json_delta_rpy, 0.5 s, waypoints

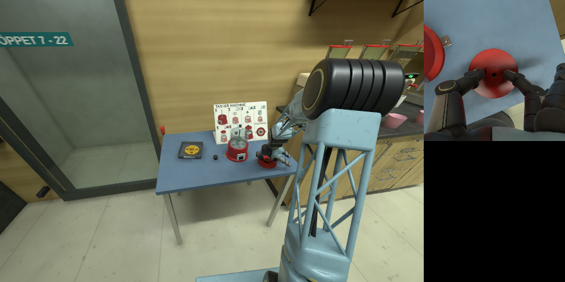R 721 -234 38, 38 -17 -91, -32 -95 4, 39, tips 0 -33 175, 30 124 157, 0 29 178, -30 124 157. Base. Head -6 35. Camera 27 195 701, 81 -8 -58, -10 -100 0

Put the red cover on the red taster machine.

{"arm": {"position": {"x": -0.2, "y": 0.1, "z": -1.3}, "rotation": {"roll": -0.3, "pitch": 0.2, "yaw": 0.0}, "grip": 0.12, "thumb": {"thumb_x": 0.0, "thumb_y": 13.0, "thumb_z": -3.0}, "index": {"index_x": 0.0, "index_y": -14.6, "index_z": 11.6}, "middle": {"middle_x": 0.0, "middle_y": -19.9, "middle_z": -6.4}, "ring": {"ring_x": 0.0, "ring_y": -14.6, "ring_z": 11.6}}, "base": {"forward": -0.1, "left": 0.0, "turn_left": 0.0}}
